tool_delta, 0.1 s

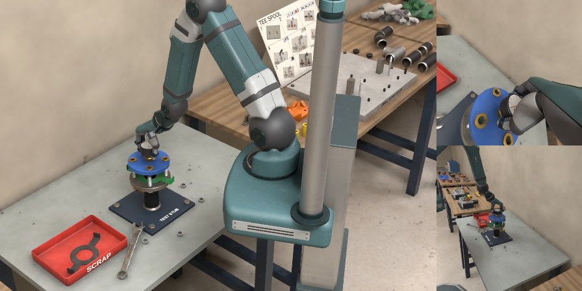R -209 1120 1648, 1 100 -1, -72 2 69, 26, tips 16 24 124, 21 68 125, 4 62 124. Base. Camera 1333, 0 55 83, 100 0 0

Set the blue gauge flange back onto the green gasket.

R500500505499501501485t501522493i499486496m500494498 B500500500
